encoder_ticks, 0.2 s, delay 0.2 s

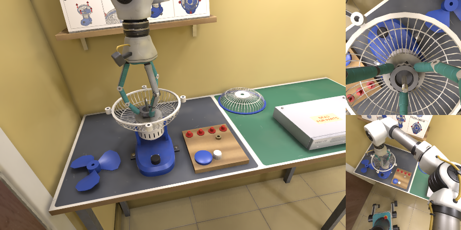R joints 80 34 -89 71 -94 81 -143, 617 -136 154, -1 6 -100, 100 -1 -1, 43, tips 0 -23 199, 22 13 199, -29 17 199. Torso joints 420. Base. Camera 182 62 454, 69 -45 -57, -59 -80 -8
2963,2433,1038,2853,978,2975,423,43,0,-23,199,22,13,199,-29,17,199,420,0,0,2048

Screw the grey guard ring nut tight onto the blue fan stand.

2966,2434,1032,2876,942,2955,1201,28,0,-8,195,0,1,191,-7,4,194,419,0,0,2048
